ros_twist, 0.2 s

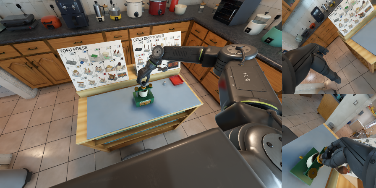R 516 -161 1002, -1 -1 -100, -9 100 -1, 20, tips 13 23 104, 20 55 105, 5 55 105, -8 35 47, -18 35 43. L 326 489 1186, 0 0 -100, -100 0 0, 81, tips 13 10 103, 18 -89 104, 3 -89 105, -11 -90 102, -24 -88 86. Base. Head -17 54. Camera 122 -20 1464, 55 -17 -81, -29 -96 0

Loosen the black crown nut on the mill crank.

right_twist: {linear: {x: 0.001, y: 0.004, z: 0.000}, angular: {x: 0.01, y: 0.00, z: 1.60}}
right_gripper: {position: 0.005}
right_thumb: {thumb_x: 0.000, thumb_y: 0.000, thumb_z: 0.000}
right_index: {index_x: 0.000, index_y: 0.000, index_z: 0.000}
right_middle: {middle_x: 0.000, middle_y: 0.000, middle_z: 0.000}
right_ring: {ring_x: 0.000, ring_y: 0.000, ring_z: 0.000}
right_little: {little_x: 0.000, little_y: 0.000, little_z: 0.000}
left_twist: {linear: {x: 0.000, y: 0.000, z: 0.000}, angular: {x: 0.00, y: 0.00, z: 0.00}}
left_gripper: {position: 0.081}
left_thumb: {thumb_x: 0.000, thumb_y: 0.000, thumb_z: 0.000}
left_index: {index_x: 0.000, index_y: 0.000, index_z: 0.000}
left_middle: {middle_x: 0.000, middle_y: 0.000, middle_z: 0.000}
left_ring: {ring_x: 0.000, ring_y: 0.000, ring_z: 0.000}
left_little: {little_x: 0.000, little_y: 0.000, little_z: 0.000}
cmd_vel: {linear: {x: 0.000, y: 0.000}, angular: {z: 0.00}}
head: {pan: 0.00, tilt: 0.00}
